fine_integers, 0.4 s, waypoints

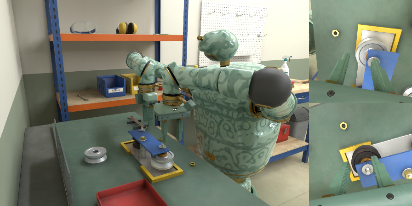R 431 -82 135, -2 1 -100, 7 100 1, 40. L 434 108 132, -1 1 -100, 99 -13 -1, 40. Base. Camera 822 716 446, -45 -85 -26, -88 47 0
43055,-8200,13452,-1085,-31166,-195,4039,43414,10834,13177,-23557,-20666,-2,4040,0,0,0

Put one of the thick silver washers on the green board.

46028,-7284,13452,-299,-31223,-245,4040,46253,9785,13577,-26468,-16856,-64,4041,39,41,-5
